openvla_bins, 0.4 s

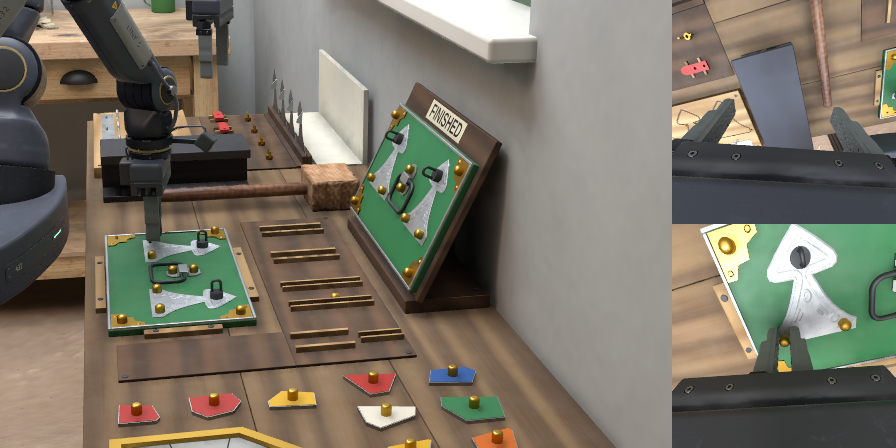R -280 10 1698, -1 95 32, 3 32 -95, 12. L -211 -277 1917, -1 95 32, -13 32 -94, 110. Base. Camera 590, 1 -95 -32

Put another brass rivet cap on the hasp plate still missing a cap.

128 136 131 128 128 128 0 128 128 128 128 128 128 255 128 128 128
